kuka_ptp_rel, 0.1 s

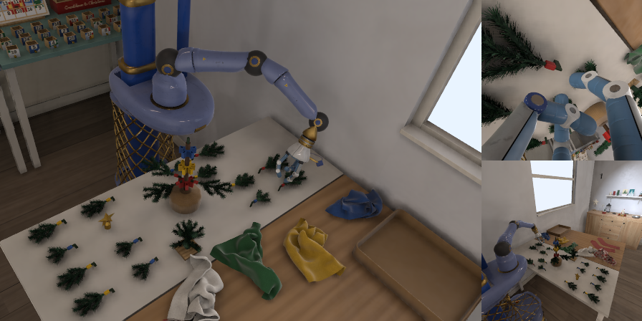R joints -44 74 -39 54 9 71 110, 613 156 65, 2 -53 -85, 4 -85 53, 28, tips 0 28 103, 17 9 147, -17 9 146. Torso joints 521. Base. Camera 1249 -849 1211, -48 55 -68, 67 74 13

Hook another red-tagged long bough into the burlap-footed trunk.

PTP_REL {A1 0.08, A2 0.78, A3 0.15, A4 -0.81, A5 0.04, A6 0.01, A7 0.17}
GRIP(28.3)
